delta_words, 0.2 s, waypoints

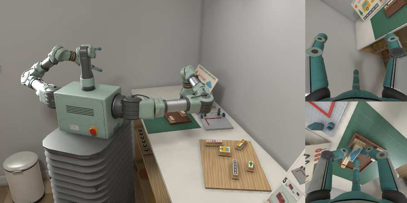R 204 752 1608, 2 99 11, -97 5 -23, 24, tips 0 -22 147, 16 10 146, -17 10 145. L -359 482 1728, 74 37 56, 40 42 -81, 142, tips 0 82 147, 71 -41 147, -71 -41 147. Base. Camera 846, -1 40 92, 100 1 0

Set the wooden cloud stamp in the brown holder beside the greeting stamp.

R left 11 down 46 away 12 tipnear 6 ccw 1 tipleft 1 close 4t500503499i500498500m500498500 L up 1 near 1 tipaway 0 B500500501
